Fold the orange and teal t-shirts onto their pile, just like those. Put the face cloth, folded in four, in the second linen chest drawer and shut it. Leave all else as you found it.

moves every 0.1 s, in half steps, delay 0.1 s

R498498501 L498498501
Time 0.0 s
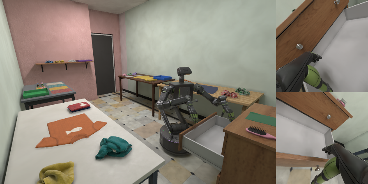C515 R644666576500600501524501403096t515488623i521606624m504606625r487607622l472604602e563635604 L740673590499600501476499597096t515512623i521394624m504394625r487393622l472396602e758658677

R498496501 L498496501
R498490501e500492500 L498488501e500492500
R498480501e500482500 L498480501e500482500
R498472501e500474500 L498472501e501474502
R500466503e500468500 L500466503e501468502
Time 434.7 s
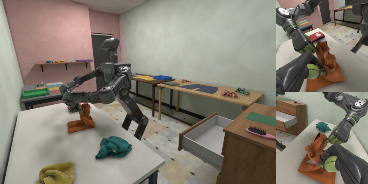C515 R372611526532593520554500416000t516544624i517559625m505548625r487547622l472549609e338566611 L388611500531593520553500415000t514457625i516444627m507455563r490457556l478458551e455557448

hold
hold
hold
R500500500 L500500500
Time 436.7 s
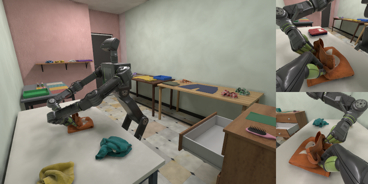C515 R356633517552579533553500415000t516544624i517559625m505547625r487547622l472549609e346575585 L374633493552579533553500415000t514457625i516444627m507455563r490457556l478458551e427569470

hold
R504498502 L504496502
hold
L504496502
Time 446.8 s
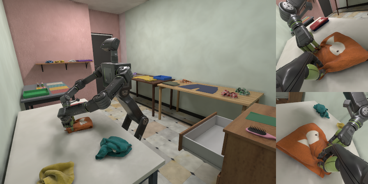C515 R356641517503600501553499415000t517541625i528556625m504556626r488550622l472551609e342575608 L369642489511599508553501415000t515455623i515437625m506456571r490459563l479461557e444570458

Lm500500497l500500498
R502506506 Lm500500497r499500497l500500498
Lm500500497l500500498
R502508503 L502506503m500500497r500499497l500499498
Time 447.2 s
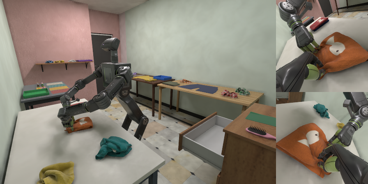C515 R356641517503600501553499415000t516541625i526556625m504556626r488550622l472551609e342575608 L369642489511599508553501415000t515455623i515437625m506456567r490460560l479461554e444570458

Lm500500497
Ll500499499
Lm500499498r499499499l500499499
R502506503
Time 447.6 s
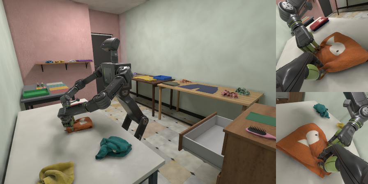C515 R356641516503600501553500415000t516541625i526556625m504556626r488550622l472551609e342575608 L369642490511599508553500415000t515455623i515437625m507455563r490458557l478459551e444570458

Lr500499499l500499499
Lr500498499
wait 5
R508490507496500505500 L506492505496500505500
R511474509494500512500 L510476507491500511500
R515460511492500516500 L514460509487500517500
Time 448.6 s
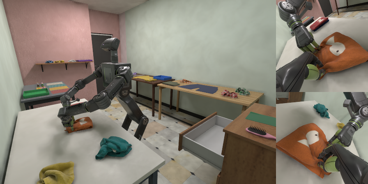C515 R356640517502600500553500415000t516541625i526556625m504556626r488550622l472551609e342575609 L369641490510599507553500415000t515455623i515437625m507455563r490457556l478458551e445570458

R517450510490500517500 L517448513487500519500
R517446510489500518500 L517446513487500519500
R515448511489500518500 L517448513487500519500
R514454509490500517500 L513454511489500518500
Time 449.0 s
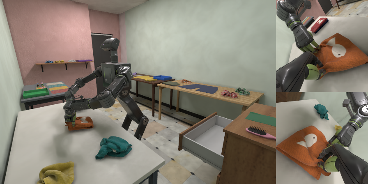C515 R358632518491599494553500415000t516541625i526556625m504556626r488550622l472551609e340571615 L371633491498600499553500415000t515455623i515437625m507455563r490457556l478458551e453565451

R512462506492500513500 L511462509492500516500e521476485
R505478504496500508500 L508478504494500509500
L504490502
R501498502
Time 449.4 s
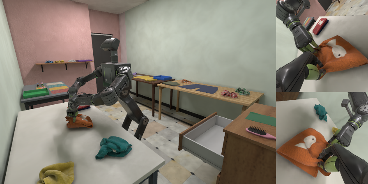C515 R361623520479597487553500415000t516541625i526556625m504556626r488550622l472551609e340569618 L373624493485598490553500415000t515455623i515437625m507455563r490457556l478458551e458560448

hold
hold
hold
hold
R496510498504498495500 L498512497505500494500
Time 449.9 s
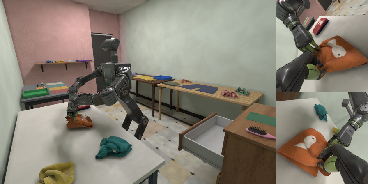C515 R360623520479597488553500415000t516541625i526556625m504556626r488550622l472551609e340569618 L373624493486598490553500415000t515455623i515437625m507455563r490457556l478458551e458560448

R492524496506498488500 L492524493508500487500
R490534493510500483500 L489534491510500483500
R487538492511500482500 L487540492513500481500
R487540492511500482500 L489542491515500479500
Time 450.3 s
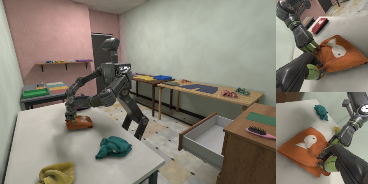C515 R359628519487599492554500416000t516541625i526556625m504556626r488550622l472551609e340570616 L371628492493600495553500415000t515455623i515437625m507455563r490457556l478458551e454562450

R488538494510500483500 L489538491513500481500
R488534494509500486500 L491534494510500483500
R491528494508500487500 L494528495508500487500
R498516497504500492500 L498516497504500492500
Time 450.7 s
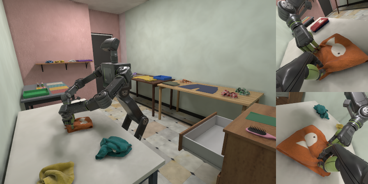C515 R356637517501600501554500416000t516541625i526556625m504556626r488550622l472551609e341573610 L369638490509599506553500415000t515455623i515437625m507455563r490457556l478458551e446568456

hold
hold
hold
R501498502 L502498499500500500500
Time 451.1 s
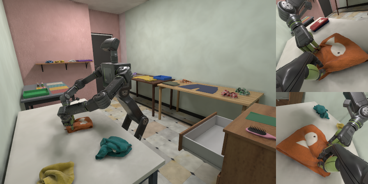C515 R356639517503600502554500416000t516541625i526556625m504556626r488550622l472551609e342574608 L369640490512599507553500415000t515455623i515437625m507455563r490457556l478458551e444569457

hold
hold
R500500500
hold
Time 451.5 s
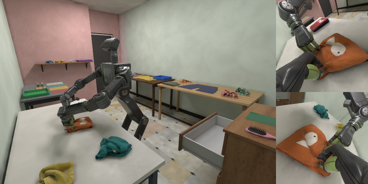C515 R356639517503600502554500416000t516541625i526556625m504556626r488550622l472551609e342574608 L369640490512599508553500415000t515455623i515437625m507455563r490457556l478458551e444569457

R501498502
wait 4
R502494503500500503500t503534481i494483492m500489494r500502500l500502500
R501490504498500504500t501514493i495495497m500500498r499511501l499510501
R500486507498500507500t499488499i497510500m500512499r500517501l499518501
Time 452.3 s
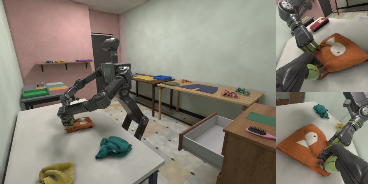C515 R356638517503600502554500416000t516542625i525556625m504556626r488550622l472552609e342574609 L369640490512599507553500415000t515455623i515437625m507455563r490457556l478458551e444569457

R501484509496500508500t500479500i499516500m501513499r500518500l500519500e494486512
R504484509496502508500t500475501i498517500m500516500r501511499l501513499
R504486509495500506500t500485500i499509500m500508500r500508499l501508499
R504488509495500506500t500496500
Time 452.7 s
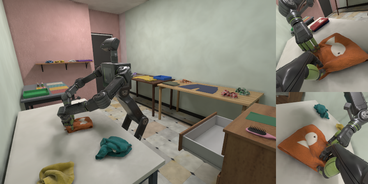C515 R355636519497600499553501415031t515524624i522571625m504570625r488569622l472572610e341572612 L369640490512599507553500415000t515455623i515437625m507455563r490457556l478458551e444569457

R506488508496500508500i500499500
R509490509498500507500 L501498502
R509490509496500505500
hold
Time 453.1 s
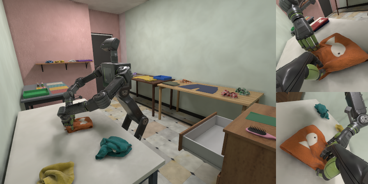C515 R356634520492600496553501415039t515520624i521574625m504574625r487573622l472576609e340571615 L369640490512599507553500415000t515455623i515437625m507455563r490457556l478458551e444569458

hold
hold
hold
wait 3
R503508500493498498500
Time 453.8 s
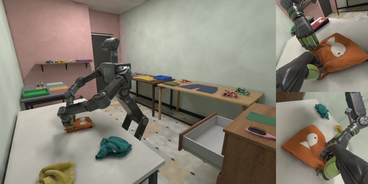C515 R357633521491599495553500415038t515520624i521573625m504574625r487573622l472576609e340571616 L369640490512599507553500415000t515455623i515437625m507455563r490457556l478458551e444569458

R500518500487498492500
R497522502484498492500
R497518502484500492500
R500512503
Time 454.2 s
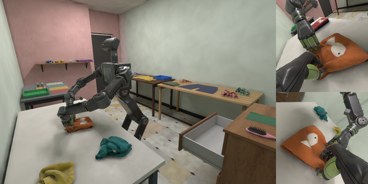C515 R356636520496599487554491416038t515520624i521573625m504574625r487573622l472576609e342573619 L369640490512599507553500415000t515455623i515437625m507455563r490457556l478458551e444569458

hold
R502498499
hold
hold
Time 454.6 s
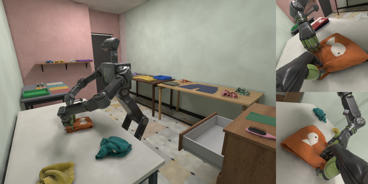C515 R356638520498599483553487417038t515520624i521573625m504574625r487573622l472576609e343574620 L369640490512599507553500415000t515455623i515437625m507455563r490457556l478458551e444569458

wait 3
R503504500500498500500
R503514500
R503520500
R503520500
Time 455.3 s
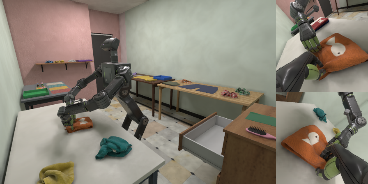C515 R356640520498599483554487417038t515520624i521573625m504574625r487573622l472576609e343575620 L369640490512599507553500415000t515455623i515437625m507455563r490457556l478458551e444569458

R501516502
R502514503500500500500
R501512502
R501510502i501500501m500500501
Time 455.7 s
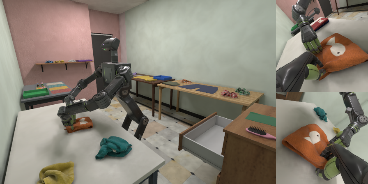C515 R356642520498598483554486417038t515520624i521573625m504574625r487573622l472576609e344576619 L369639490512599507553500415000t515455623i515437625m507455563r490457556l478458551e444569458

Rt500503500i500499500r500496500l500495500
R502508503t500508499i500497500m500498500r500495500
Rt500510498i500496499m500498499l501495500
R502506503t501507499r500497500
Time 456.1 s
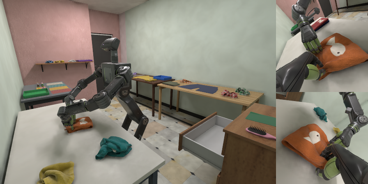C515 R356642520498599483554486417037t515521624i521573625m504573625r487571622l472573609e344576619 L369640490512599507553500415000t515455623i515437625m507455563r490457556l478458551e444569458

Rt500501500i500497500l500498500
Rt500498501i500498500
Rt500497501r500499500l500499500
Rm500499501l500499500
Rt500498500i500499500r500499500
R501506502t501508498i500494499m500497499l500499500
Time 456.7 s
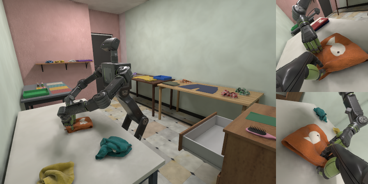C515 R356642520499598482554486417030t515526624i521572625m504571625r487567622l472569609e344577619 L369640490512599507553500415000t515455623i515437625m507455563r490457556l478458551e444569458

Rt502521494i500487498m500493498r500499500
R503508500t504533487i500480495m500490497
Rt503528487i499480494m500491497r500498500l500498500
R502508503t502518491i499482494m500492498r500497500l500496500
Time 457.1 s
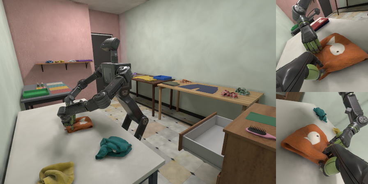C515 R357642519499598482554485417003t517546618i521565624m504564623r487565621l472568609e344577619 L369640490512599507553500415000t515455623i515437625m507455563r490457556l478458551e444569458

R502508503t502516492i499482494m500492498r500496500l500496500
R504508502t502517491i500481494l500496500
Rt503518491i500480494m501491498r500497500l500497500
R503508500r500497500
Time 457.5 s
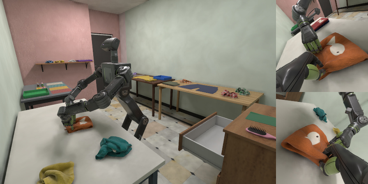C515 R357642519499598482554485417002t517546619i520564624m504563624r487562622l472563609e344577618 L369640490512599507553500415000t515455623i515437625m507455563r490457556l478458551e444569458

R506510501t503520490i499480493m501491497r500497500l500498500
R506510501t503522489i499479493m500490497r500497500l500497500
R506508501
R504508499t503523488i500479492m500490496r500498500
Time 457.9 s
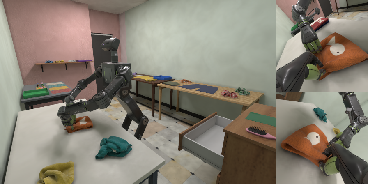C515 R357642518499598482554485417002t516545620i520562625m504561625r487558622l472560609e344577618 L369640490512599507553500415000t515455623i515437625m507455563r490457556l478458551e444569458

R506508498i500478492m500490496r500498500l501498500
Rt503524487r500498500
hold
Rt503525487i499478491m501489495r500498499l500499500
R504508502
hold
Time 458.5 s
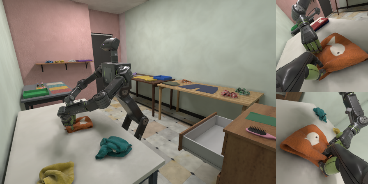C515 R358641518499598482554486417002t517544620i520562626m503560625r487557622l473557609e344577617 L369640490512599507553500415000t515455623i515437625m507455563r490457556l478458551e444569458

Rt503526486r500498500
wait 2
Ri501477491
Rl500499500
Rt503526486
Rm501488495
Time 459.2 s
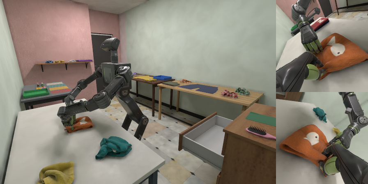C515 R358641518499598482554486417002t517545620i522562626m504561625r487555622l472557609e344577617 L369640490512599507553500415000t515455623i515437625m507455563r490457556l478458551e444569458

hold
R508502507501500504500 L504492502498500504500
R511488509499500508500 L508478504494500509500
R514474509498500514500 L512464506491500514500
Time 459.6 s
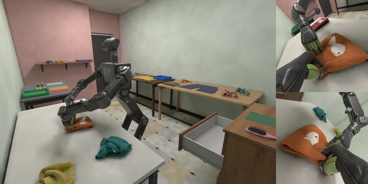C515 R358641518497598481554486417002t519544621i525562626m505561626r487555622l472556609e344577618 L369639490510599506553500415000t515455623i515437625m507455563r490457556l478458551e444569457

R516460508496500518500r500499500 L515456511487500519500
R514452509494500519500t501527485l500499500 L517454513487500519500e537472473
R515450511494502519500r500499500 L517452513488500521500e536468474
R514456509495502516500 L514456512490500520500
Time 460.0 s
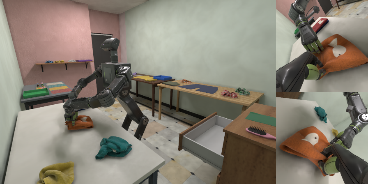C515 R360633520484596478555490417001t519545621i526562626m505561626r487554622l472556609e343574622 L371630492496600497553500415000t515455623i515437625m507455563r490457556l478458551e452564451

R512462506495500514500i494477490m500487494 L513460511490500517500
R508474504497500510500 L508472507491500511500
R504486502499500506500t501521490i497480493m500490496 L504486502496500505500
Rt501513495i502483495m500493497
